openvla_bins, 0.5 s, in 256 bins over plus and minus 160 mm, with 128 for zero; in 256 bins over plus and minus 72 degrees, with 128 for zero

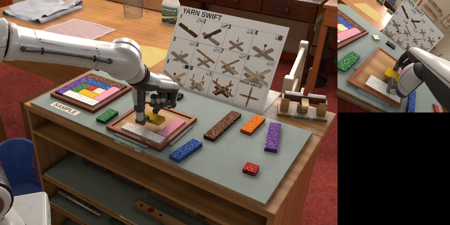R -50 16 1209, 2 84 55, 55 -47 69, 16, tips 25 40 155, 24 90 157, 9 64 89, -15 61 80, -32 59 72. Base. Camera 1563, 1 -85 -52

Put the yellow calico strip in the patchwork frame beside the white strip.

123 136 128 128 128 128 1 128 128 128 128 128 128 128 128 128 128 128 128 128 128 128 128 128 128
